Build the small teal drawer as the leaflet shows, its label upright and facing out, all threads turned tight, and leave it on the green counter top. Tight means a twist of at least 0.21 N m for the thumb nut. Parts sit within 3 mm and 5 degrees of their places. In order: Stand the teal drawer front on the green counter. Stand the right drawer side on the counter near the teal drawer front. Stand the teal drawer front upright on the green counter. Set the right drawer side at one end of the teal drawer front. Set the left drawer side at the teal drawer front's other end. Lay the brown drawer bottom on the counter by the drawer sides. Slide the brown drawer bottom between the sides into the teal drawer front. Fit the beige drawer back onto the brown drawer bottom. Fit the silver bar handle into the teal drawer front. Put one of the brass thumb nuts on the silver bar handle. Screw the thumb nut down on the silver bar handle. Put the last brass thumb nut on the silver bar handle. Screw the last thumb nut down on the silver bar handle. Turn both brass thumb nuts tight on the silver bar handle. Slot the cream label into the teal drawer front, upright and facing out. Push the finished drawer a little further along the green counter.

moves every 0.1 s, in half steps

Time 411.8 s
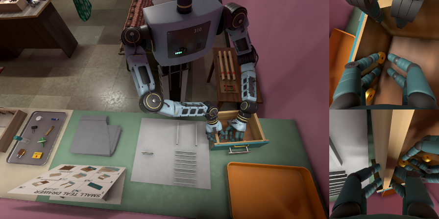C562 R565715312528586458596473509008t518487630i519511630m481513630r481489630e480638329 L588724312466573440468551580017t519515631i519482631m481485631r481515631e615663417

L479540503i500530489
hold
R501502496500500500500 L501502496500500500500i500531489
hold
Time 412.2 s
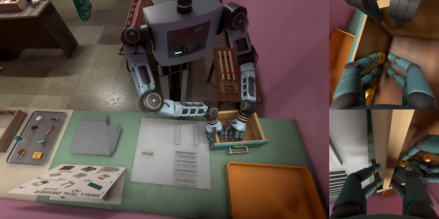C562 R565715312528586458596473509008t518487630i519511630m481513630r481489630e480638329 L588724312466572439468551579017t519515631i519481632m481485631r481515631e615663418

Li500532488
L496508502i500528487
Li500524488
Li500523488
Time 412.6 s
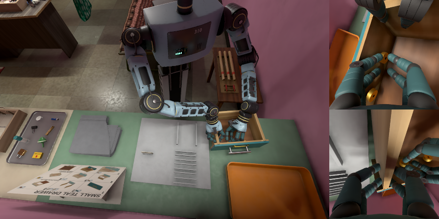C562 R565715312527586457596474508008t519487630i519511630m481514630r481490630e480638329 L589723311466571438467552578009t519515631i519490632m481485631r481515631e615663418

L494510510511504496500i500522488
L496510515518508494500i500521488
L500508516519508493500i500520489
L506506515i500519489
